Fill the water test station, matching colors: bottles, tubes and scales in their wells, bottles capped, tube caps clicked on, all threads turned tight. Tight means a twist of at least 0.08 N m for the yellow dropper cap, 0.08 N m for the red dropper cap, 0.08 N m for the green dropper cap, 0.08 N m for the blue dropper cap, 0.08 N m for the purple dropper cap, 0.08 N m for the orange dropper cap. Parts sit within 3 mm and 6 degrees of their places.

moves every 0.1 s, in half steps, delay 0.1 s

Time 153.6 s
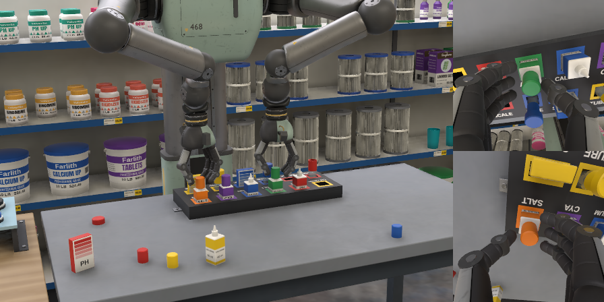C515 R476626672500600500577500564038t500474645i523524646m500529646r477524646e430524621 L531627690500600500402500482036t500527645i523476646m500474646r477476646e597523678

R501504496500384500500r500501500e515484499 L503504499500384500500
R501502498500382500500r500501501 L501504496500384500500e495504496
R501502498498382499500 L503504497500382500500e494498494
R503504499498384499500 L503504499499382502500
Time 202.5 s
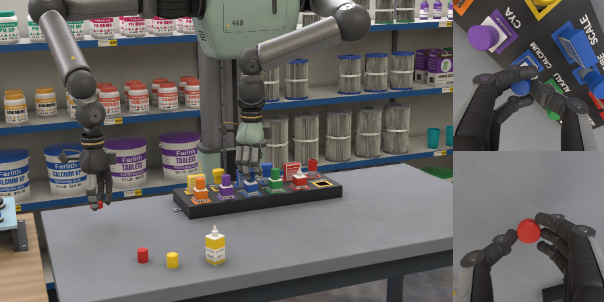C515 R409636659500600500507500600030t500476645i523518646m500523647r477519646e379512698 L513627684500600500542500591016t500508640i523503638m500475647r477503638e582528681

L502502494500532500500t500488495i500493504m500524493r500493504
L503504497500564500500t500492497i500493504m500522494r500492504
L503504497501592498500t500497499i500492503m500519495r500492503e480468491
L503504499501610498500t500499500i500492503m500516496r500492503
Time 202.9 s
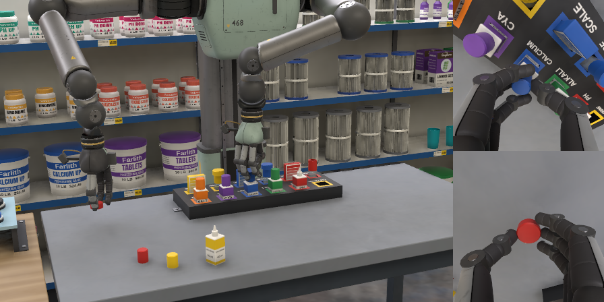C515 R409636658500600500507500600030t500476645i523518646m500523647r477519646e379512697 L514626684500600499562501578017t500510642i523498642m500475648r477498642e582526680

L503504499501614498500t500501500i500493502m500514496r500493502e473460491
L503504497500616500500t500501500i500494502m500512497r500494502
L503504497500616500500
L503504497500616500500t500495498i500499500m500514495r500499500e468460495
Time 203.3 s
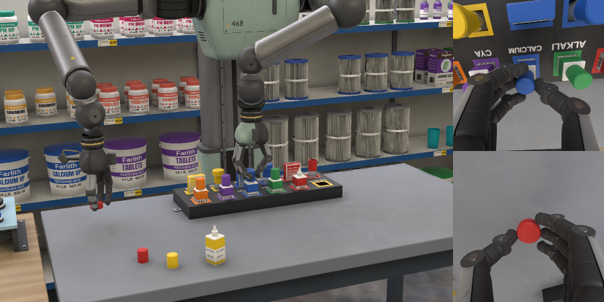C515 R409636659500600500507500600030t500476645i523518646m500523647r477519646e378513698 L514627683500600500600500494019t500516644i523489645m500479647r477489645e577516679

L503504499501616498500t500489496i500503499m500515495r500503499e472470497
L503504499501614498500t500486494i500505498m500516494r500505498e484488499
L501504496500610500500t500485494e487502500
L501504496500610500500t500487495m500517495e487500500
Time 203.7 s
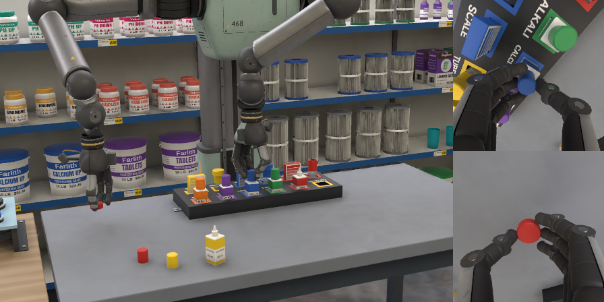C515 R409636659500600500507500600030t500476645i523518646m500523647r477519646e378513698 L513627683500600500567500426018t500516644i523490644m500480647r477490644e575513678

L501504498500610500500t500488496e487500500
L501504498500612500500t500491497m500517495e494504500
L503506499500612500500t500492497i500499501m500515495r500499501e494504500
L503506499500614500500t500493497i500498501m500514495e487504500
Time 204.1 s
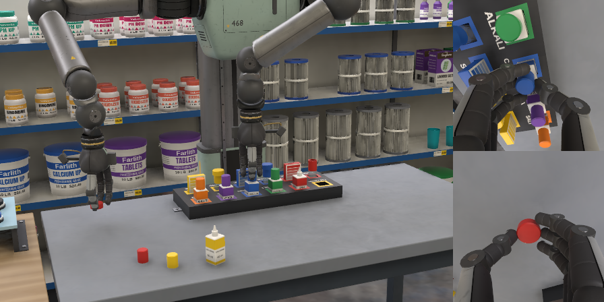C515 R409636659500600500507500600030t500476645i523518646m500523647r477519646e378513698 L513627683500600500490500401018t500514644i523493643m500479648r477493643e575514678

L503504499498616499500t500495498m500513496r500498501e487502500
L504504499498616499500i500498501r500498501e485496499
L504506499500616500500t500495499m500515495e487502500
L503506499500616500500t500494498m500514495e487500500
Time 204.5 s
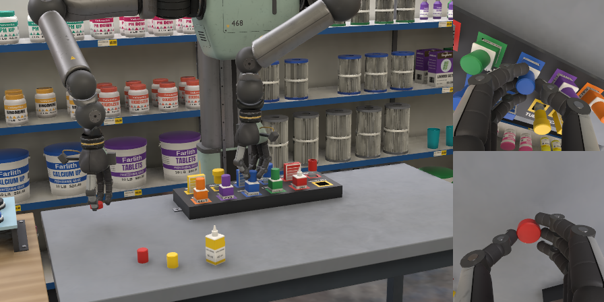C515 R409636659500600500507500600030t500476645i523518646m500523647r477519646e378513698 L513627683500600500417500444018t500515644i523491644m500480648r477491644e575514678

L503506499500618500500e485494499
L503504499500616500500t500494498m500512496e492498499
L503504499500614500500t500497499m500505499e485494499
L505506497498612499500t500499500m500499500e487500500
